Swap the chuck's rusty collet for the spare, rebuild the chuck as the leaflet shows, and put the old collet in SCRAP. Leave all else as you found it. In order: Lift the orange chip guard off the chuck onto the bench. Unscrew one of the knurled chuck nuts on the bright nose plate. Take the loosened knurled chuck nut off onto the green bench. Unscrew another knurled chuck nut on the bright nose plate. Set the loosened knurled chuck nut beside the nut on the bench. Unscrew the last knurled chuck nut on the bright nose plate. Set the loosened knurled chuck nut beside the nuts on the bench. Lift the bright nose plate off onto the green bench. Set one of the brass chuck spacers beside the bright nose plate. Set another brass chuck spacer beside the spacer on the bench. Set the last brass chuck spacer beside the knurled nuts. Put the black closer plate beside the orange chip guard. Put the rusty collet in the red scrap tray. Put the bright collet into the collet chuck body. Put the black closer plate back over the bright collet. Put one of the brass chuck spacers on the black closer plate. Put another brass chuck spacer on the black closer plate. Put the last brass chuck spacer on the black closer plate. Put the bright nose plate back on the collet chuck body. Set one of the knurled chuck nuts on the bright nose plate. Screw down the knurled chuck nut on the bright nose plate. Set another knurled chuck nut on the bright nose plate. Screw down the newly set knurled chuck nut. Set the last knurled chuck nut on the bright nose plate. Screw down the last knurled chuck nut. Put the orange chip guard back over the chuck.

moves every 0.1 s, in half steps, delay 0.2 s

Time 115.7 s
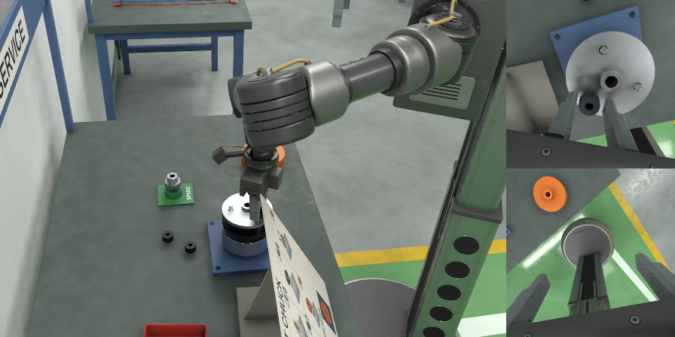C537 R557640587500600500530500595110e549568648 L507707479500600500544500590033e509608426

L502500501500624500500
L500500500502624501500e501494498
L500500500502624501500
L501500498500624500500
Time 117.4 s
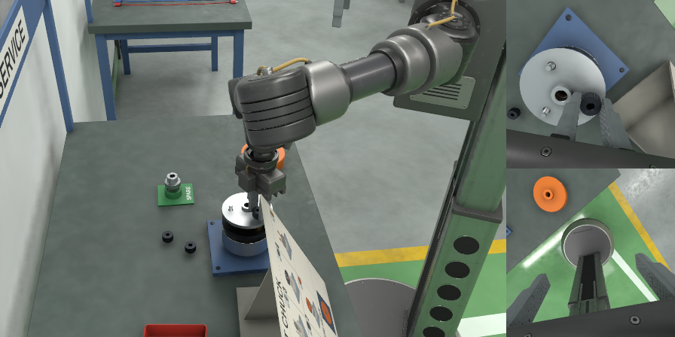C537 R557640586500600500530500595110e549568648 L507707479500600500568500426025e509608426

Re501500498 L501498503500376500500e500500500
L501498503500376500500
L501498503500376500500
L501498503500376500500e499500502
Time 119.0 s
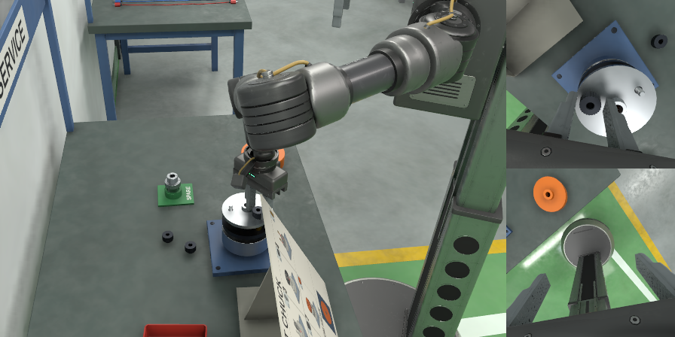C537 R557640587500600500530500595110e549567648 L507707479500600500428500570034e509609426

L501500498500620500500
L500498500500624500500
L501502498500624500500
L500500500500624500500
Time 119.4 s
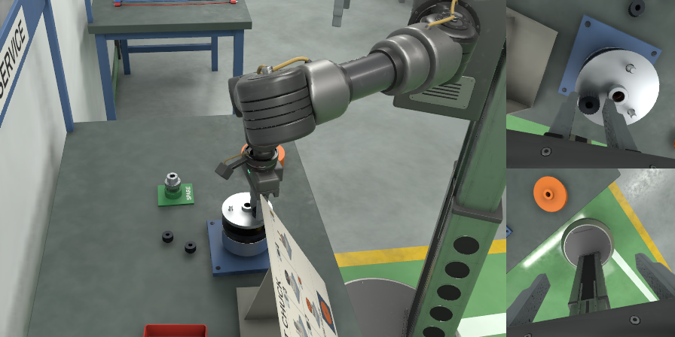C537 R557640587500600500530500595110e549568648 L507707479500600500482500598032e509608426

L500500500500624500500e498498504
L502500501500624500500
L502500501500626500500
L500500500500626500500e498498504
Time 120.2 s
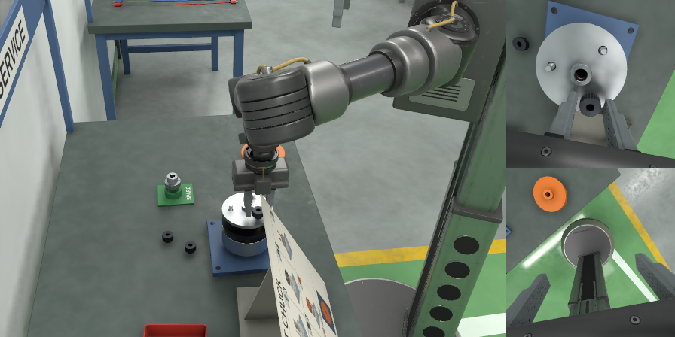C537 R557640587500600500530500595110e549568648 L507707479500600500600500504032e509608427

L500500500500626500500e498496504
L500500500500614500484
L500498500500574500500
L502500501501520498500
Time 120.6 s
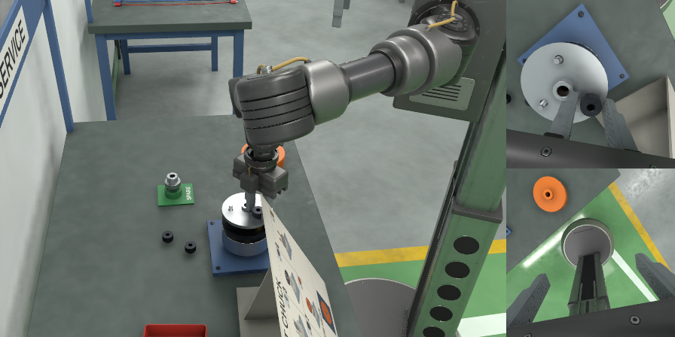C537 R557640587500600500530500595110e549568648 L507707479500600500568500427032e509608427

L499500502500456500500
L499500502500406500500e498500504
L499500502500380500500
L499500502500374500500
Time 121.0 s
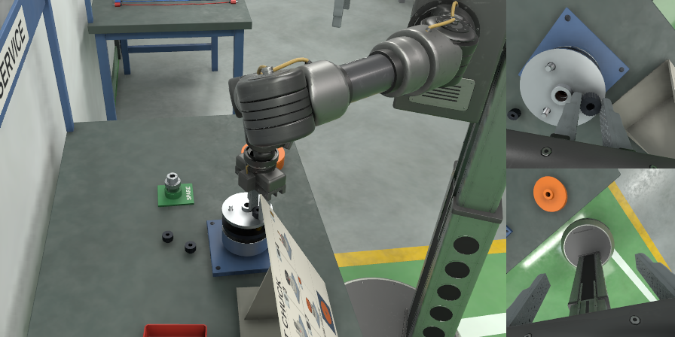C537 R557640586500600500530500595110e549568648 L507707479500600500567500425025e509608427

L499500502500374500500e501502498
L499500502500376500500
L501500503500376500500e499496502
L501500503500374500500
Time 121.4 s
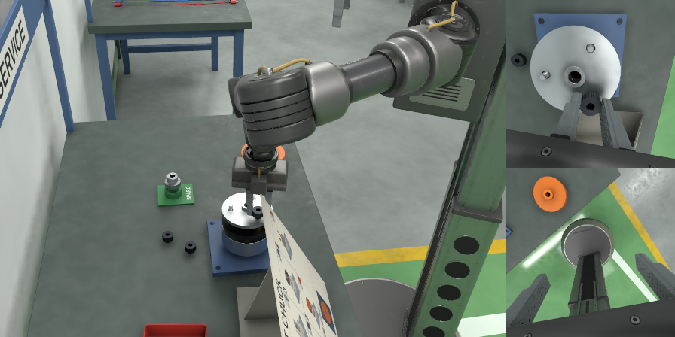C537 R557640587500600500530500595110e549568648 L507707479500600500600500502025e509608426

L501500503500376500500
Re500500500 L501500503500376500500e501500498
L501500503500376500500
L501500503500376500500
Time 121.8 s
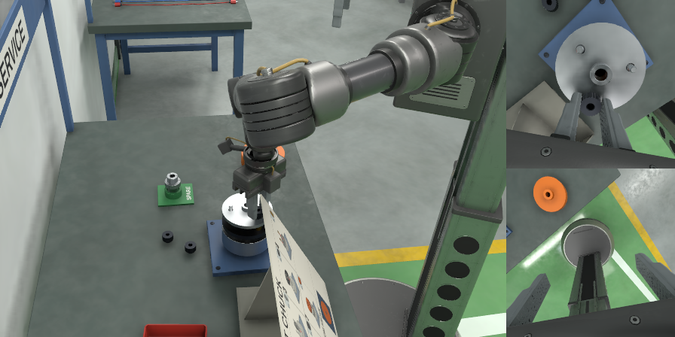C537 R557640586500600500530500595110e549568647 L507707479500600500564500577025e509608426

Re500500500 L501500503500376500500e500500500
L501500503500376500500
L501500503500376500500
L501500503500384500514
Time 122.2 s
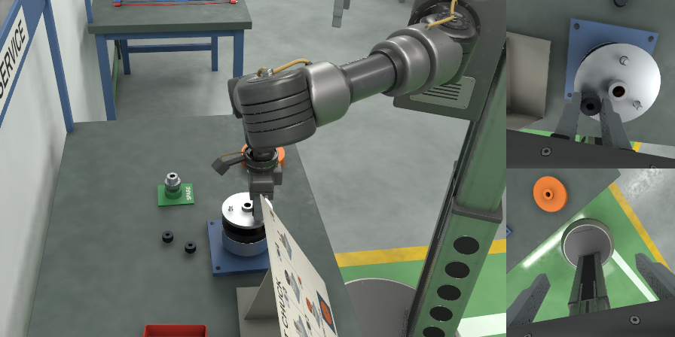C537 R557640586500600500530500595110e549568648 L507707479500600500484500599025e509608426

L501500503500426500508
L501500503500478500500e495498506
L501500503500544500500
L502500501500594500500
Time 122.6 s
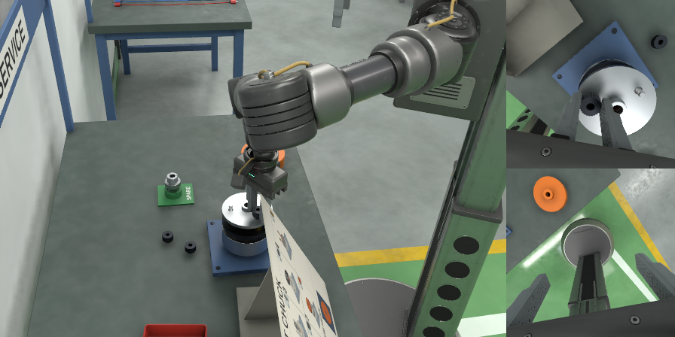C537 R557640586500600500530500595110e549568648 L507707479500600500429500570025e510609426

L501500498500620500500e498498504
L500500500500624500500
L500500500500624500500
L500500500500626500500e501500498
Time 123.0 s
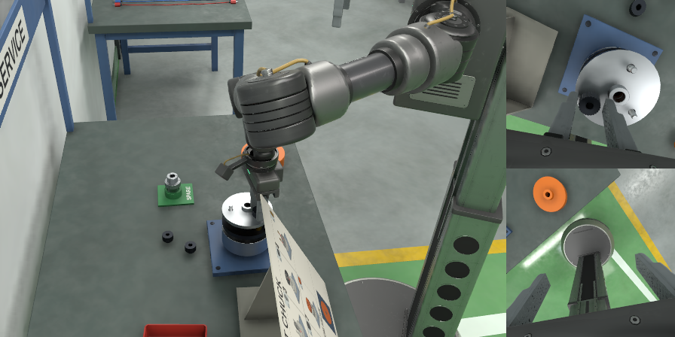C537 R557640587500600500530500595110e549568647 L507707479500600500481500598033e509608426

L500500500500624500500
L500500500500624500500e498496504
L500498500500624500500
L500498500500626500500
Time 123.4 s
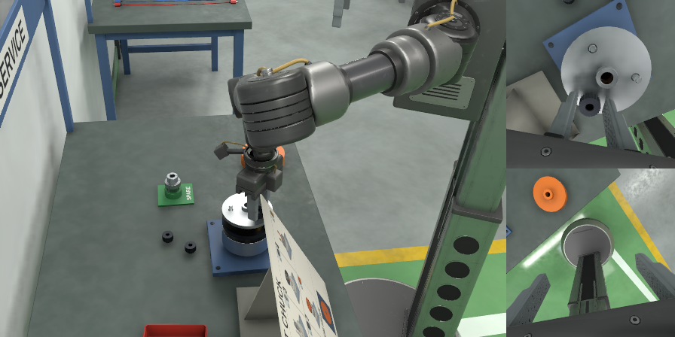C537 R557640587500600500530500595110e549568648 L507707479500600500562500578033e509608426

L502498501500624500500e499498502
L502502501500624500500
L500500500500624500500e498496499
L500500500500624500500
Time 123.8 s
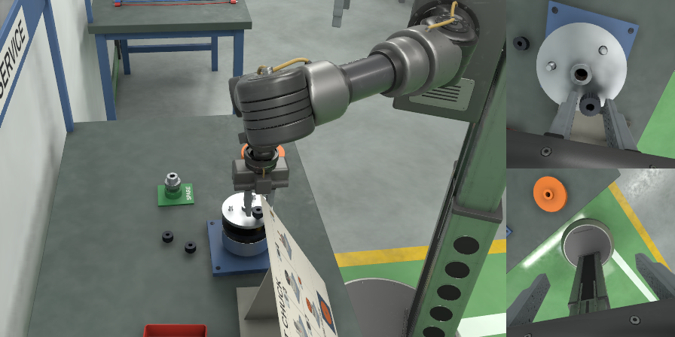C537 R557640587500600500530500595110e549568648 L507707479500600500600500504033e509608427

L500500500500624500500
L500504500500618500500e499500502
L500500500500578500500
hold
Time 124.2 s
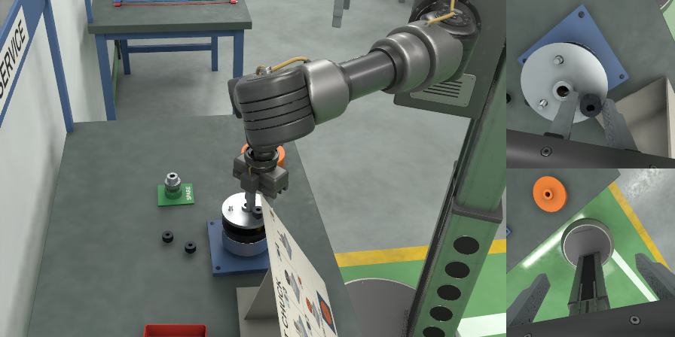C537 R557640587500600500530500595110e548568647 L507707479500600500576500435033e509608427

hold
hold
hold
L500500500500498500484
L500500500500488500500
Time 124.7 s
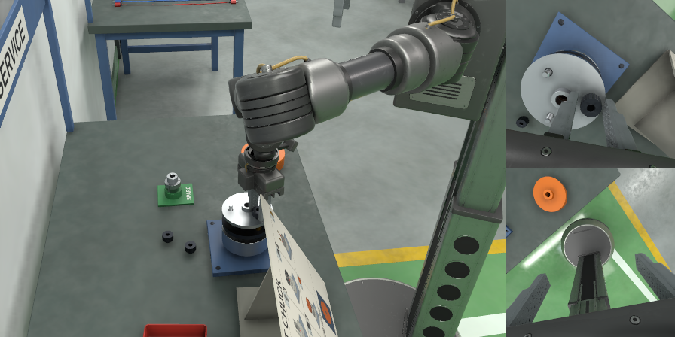C537 R557640587500600500530500595110e549568648 L507707479500600500549500413033e509607427

L500498500500450500500
L499498502500406500500
Re500500500 L499498502500382500500e500498500
L499498502500378500500
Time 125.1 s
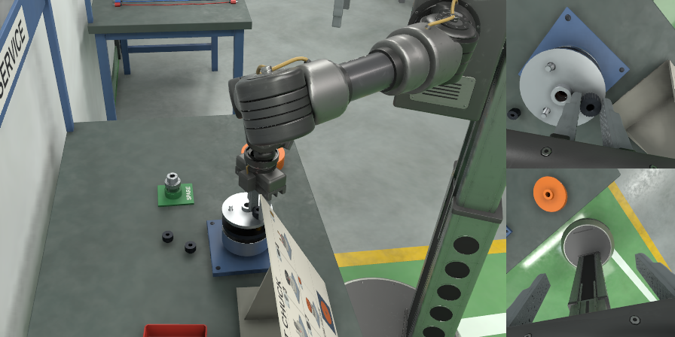C537 R557640587500600500530500595110e549568648 L507707479500600500560500420025e509608427

L499498502500376500500
Re500500500 L499498502502374501500e502500496
L499498502502374501500
L501498503500376500500
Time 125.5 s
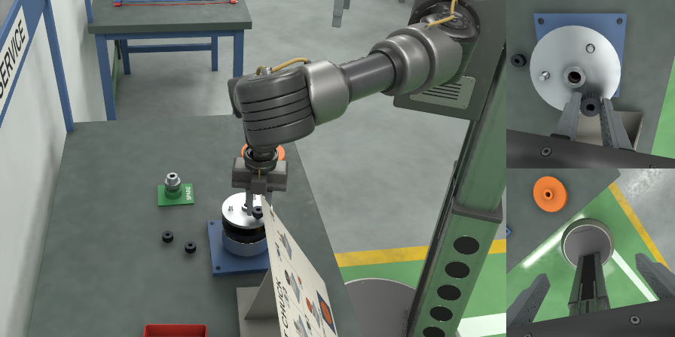C537 R557640587500600500530500595110e549568647 L507707479500600500600500502025e509608427

L502498501500378500500e500502500
L502498501500376500500
L501498503500374500500
Re502500501 L501498503500374500500e499498502
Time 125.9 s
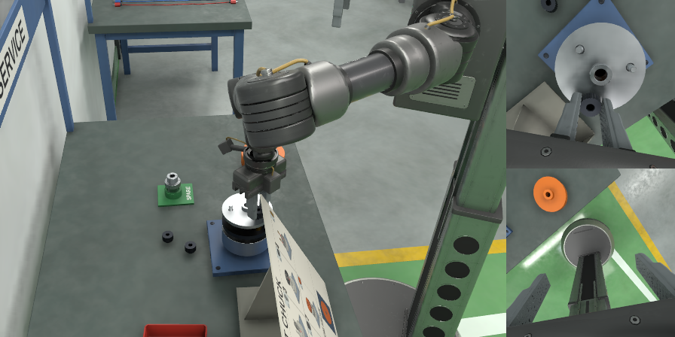C537 R557640586500600500530500595110e549568648 L507707479500600500564500577025e509608426

L501498503500374500500
L501498503500376500500
L501498503500376500500e499502502
L501498503500384500514
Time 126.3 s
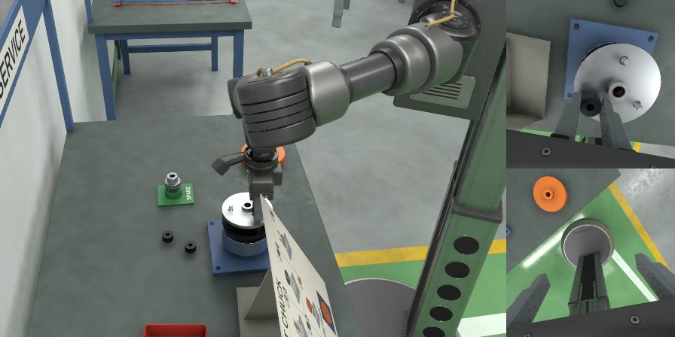C537 R557640586500600500530500595110e549568647 L507707479500600500483500599025e509608426

L501498503500426500508
L501498503500478500500
L502500501500544500500
L502500501500594500500e498498504
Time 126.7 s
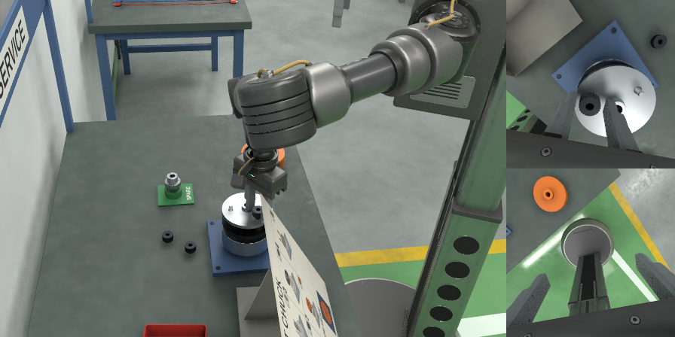C537 R557640587500600500530500595110e549568647 L507707479500600500428500569033e509609426

L501500498500620500500
L500500500500624500500e497496505
L500500500500624500500
L502500501500622500500
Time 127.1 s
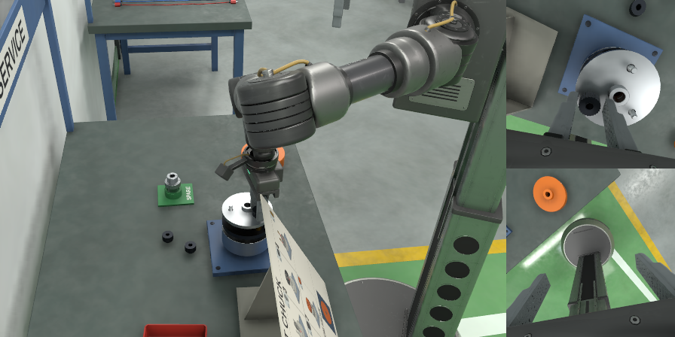C537 R557640587500600500530500595110e549568648 L507707479500600500471500596033e509609426

L500500500500624500500e497496501
L500500500500626500500
L500500500500626500500
L500502500500624500500
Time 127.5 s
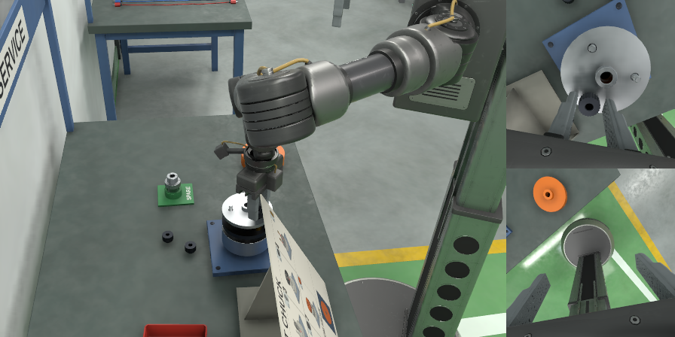C537 R557640587500600500530500595110e549568648 L507707479500600500553500585033e509608426

L500498500502624501500e500498500
L500500500500624500500
L500500500500624500500
L500500500500622500500e500500500
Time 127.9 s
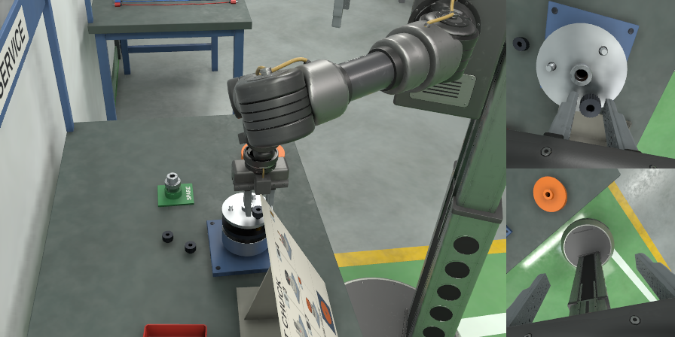C537 R557640587500600500530500595110e548568647 L507707479500600500599500514033e509608426

L500500500500624500500
L500500500500618500484
L502498501500576500500e500494500
L503500499500520500500
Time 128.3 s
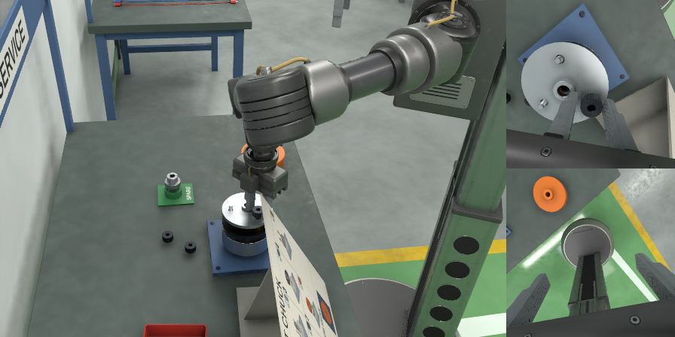C537 R557640587500600500530500595110e549568648 L507707479500600500569500427033e509608427

L499498502500456500500
L499498502500406500500
Re499500502 L499498502500382500500e501500498
L499498502500376500504
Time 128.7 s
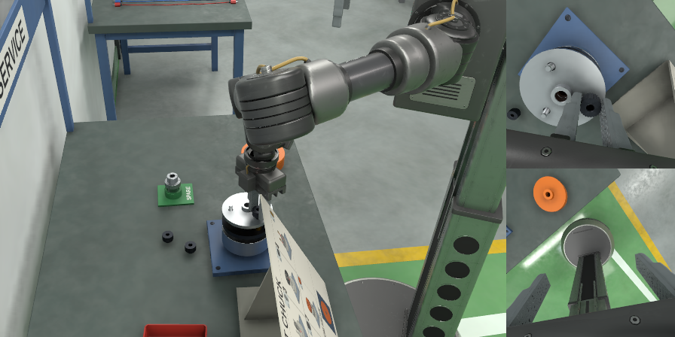C537 R557640587500600500530500595110e549568648 L507707479500600500567500426024e509608427

L499496502500376500500
Re500500500 L499496502500376500500e501496498
L499494502500376500500
L501494503500376500500
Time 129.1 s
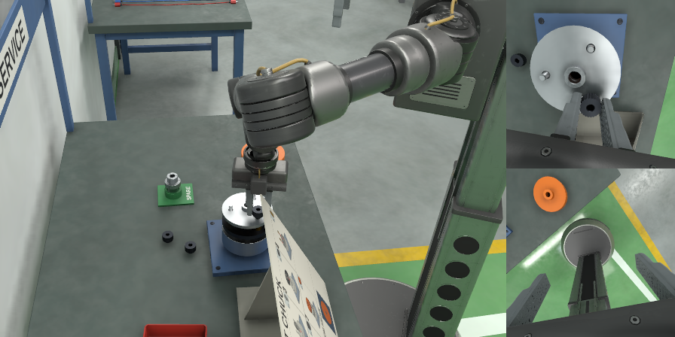C537 R557640587500600500530500595110e549568648 L507707479500600500600500502024e509608426

Re500500500 L502494501500376500500e501496498
L502492501500376500500
L501492503500376500500
L502494501500376500500
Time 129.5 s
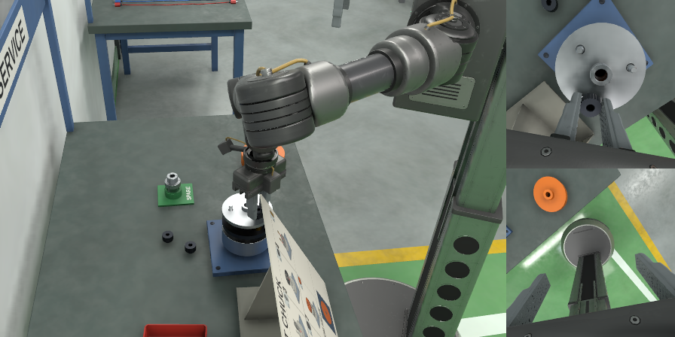C537 R557640586500600500530500595110e549568648 L507707479500600500564500577024e509608426

L502500501500376500500e499500502
L502500501500376500500
L501500503500374500500
Re502500501 L502500501500382500500e499500502
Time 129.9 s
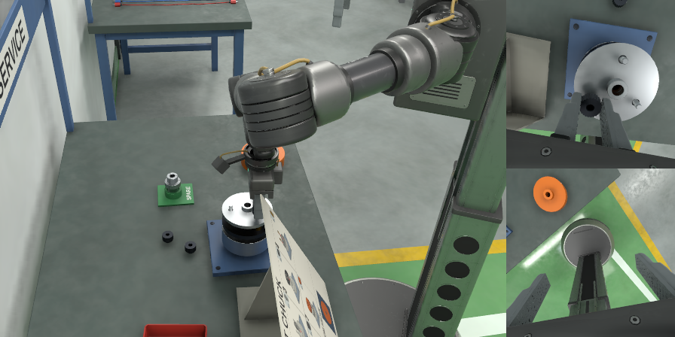C537 R557640587500600500530500595110e549568648 L507706479500600500484500599024e509608426

L501498503500424500500
L501498503
L501498503500494500500
hold
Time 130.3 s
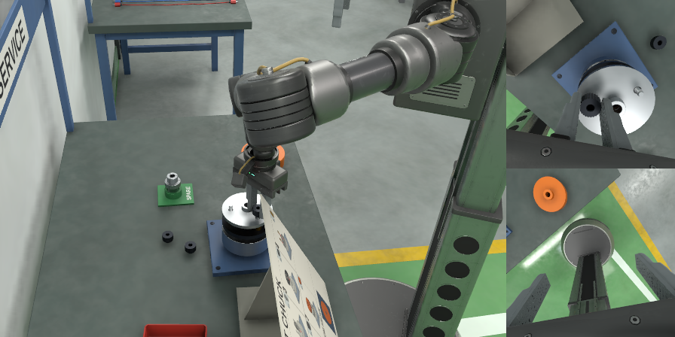C537 R557640587500600500530500595110e549568648 L507706479500600500427500568024e509608426

hold
L502476501
L496458500500504500500
L469458491500514500500
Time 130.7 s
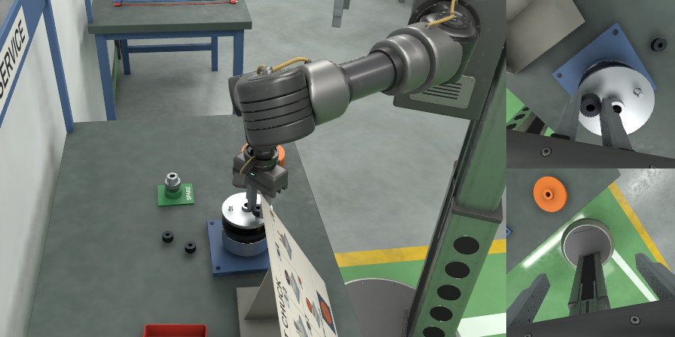C537 R557640586500600500530500595110e549568648 L507706479500600500426500567024e509608426

L441476480501526498500
L417500470501532498500
L406520465500534500500
L405540467499534502500
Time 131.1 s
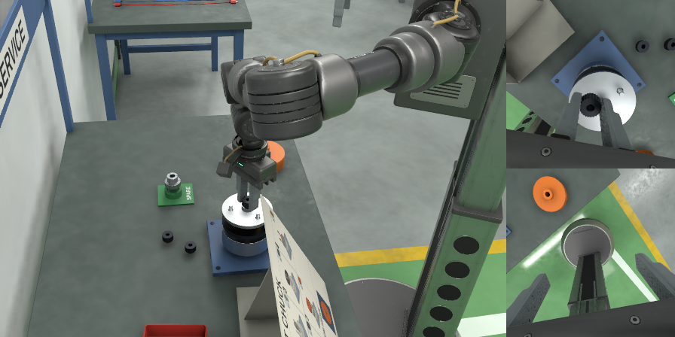C537 R557640587500600500530500595110e549568648 L499699477500600500434500575024e511604424

L414552471499534502500e481518524
L426566475499534502500e479532525
Re499500502 L436578480499536502500e481550526
L454592484501536503500e479556530
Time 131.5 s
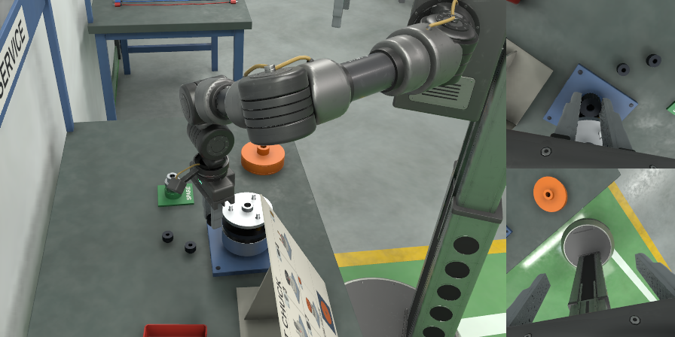C537 R557640586500600500530500595110e549568648 L481708470501600500454500589024e509606426

L469602487501534503500
L481598493501532503500
L490586497499526502500
L497562501499516502500
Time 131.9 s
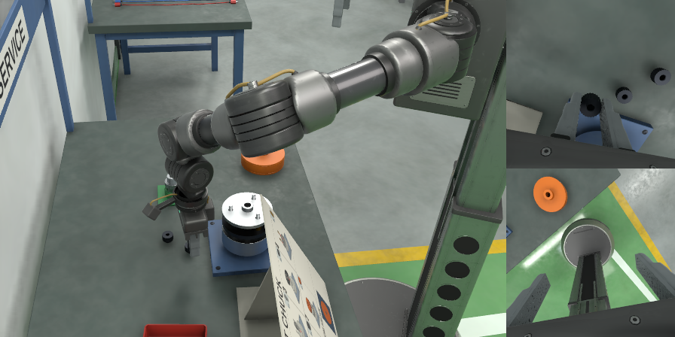C537 R557640587500600500530500595110e549568648 L472726467501600500476500597024e505616432

L501538503
L502518501
hold
hold
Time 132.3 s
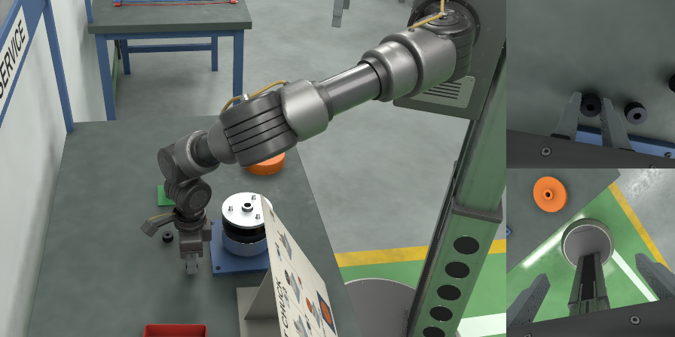C537 R557640587500600500530500595110e549568647 L471737467500600500486500599024e503624436

hold
hold
L502500501500500500514
L502500501500500500511
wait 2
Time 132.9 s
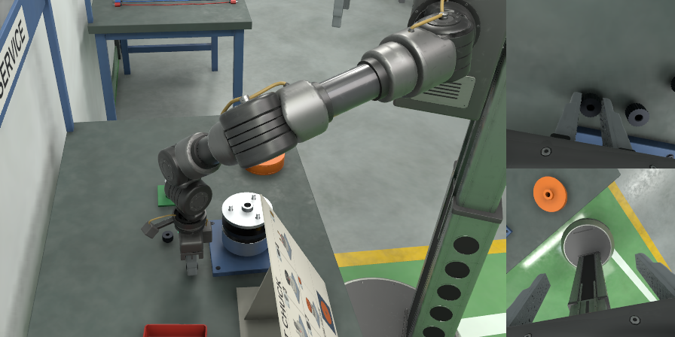C537 R557640587500600500530500595110e549568648 L471738467500600500486500599024e503625437

hold
hold
L500484500
L500456500e511484477
L504424502500500500503
